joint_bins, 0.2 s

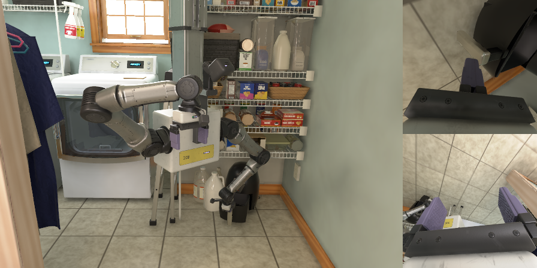R joints 148 48 -121 99 -52 100 -136, 441 -292 919, 0 0 -100, 0 -100 0, 94. L joints -3 58 -98 106 9 -72 122, -78 390 186, -27 41 -87, -44 75 49, 0. Torso joints 18. Base. Camera 1162 -793 1201, -76 58 -28, 60 80 2

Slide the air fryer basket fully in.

128 128 128 129 128 128 129 255 127 116 130 104 129 138 129 1 128 128 128 128
